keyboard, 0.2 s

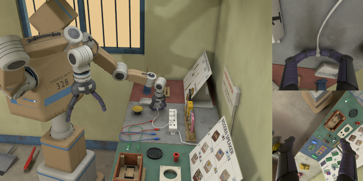R -197 602 929, 0 100 0, 87 0 49, 126, tips 0 -74 146, 0 74 147. L 137 1055 1657, -4 97 22, -98 0 -19, 7, tips 0 13 129, 0 -11 130. Base. Camera 1854, 0 48 88, 100 1 0

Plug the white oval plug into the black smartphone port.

L> r14 l1 x7 thumb 0 4 3 index 0 -5 4
